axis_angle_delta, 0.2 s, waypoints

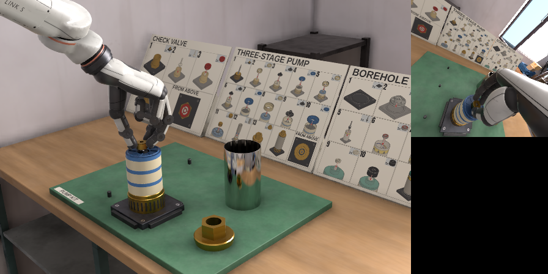R 564 131 193, 0 1 -100, 93 -36 0, 16, tips 21 47 177, 34 85 178, 9 83 177, -14 61 80, -31 59 72. Base. Camera -60 -712 594, 65 67 -36, 71 -71 -4

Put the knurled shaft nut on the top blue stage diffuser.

position: 0.0 0.2 0.0; rotation: -0.02 0.01 -1.00 20.2; gripper: 0.1; thumb: 0.2 1.6 -0.5; index: -0.1 -0.8 -0.2; middle: -0.1 -0.9 -0.3; ring: -0.1 0.0 -0.1; little: 0.1 0.0 0.0
base: 0.0 0.0 0.0
